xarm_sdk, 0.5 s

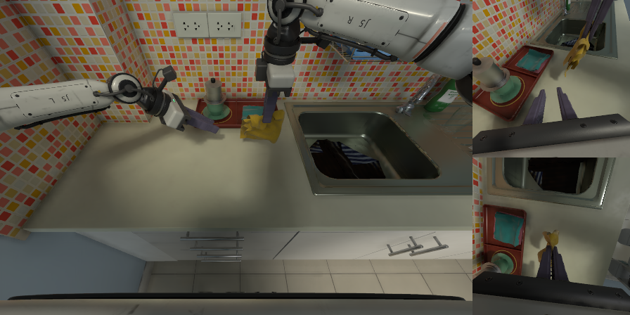R 549 -88 168, 12 0 -99, -99 -1 -12, 3. L 590 82 101, 33 -65 -68, -88 -48 3, 30. Base. Head 0 50. Camera 147 0 471, 64 0 -77, 0 -100 0
right.set_servo_cartesian([548.9, -87.9, 167.7, -173.1, -0.1, -89.6])
right.set_gripper_position(22)
left.set_servo_cartesian([590.4, 81.8, 100.8, 177.7, -46.9, -59.6])
left.set_gripper_position(198)
base.move(0.0, 0.0, 0.0)
head.move(0.0, 50.4)

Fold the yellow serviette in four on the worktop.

right.set_servo_cartesian([548.8, -87.9, 167.8, -173.1, -0.1, -89.6])
right.set_gripper_position(25)
left.set_servo_cartesian([576.0, 56.6, 90.4, 178.4, -61.8, -70.1])
base.move(0.0, -0.1, 0.0)
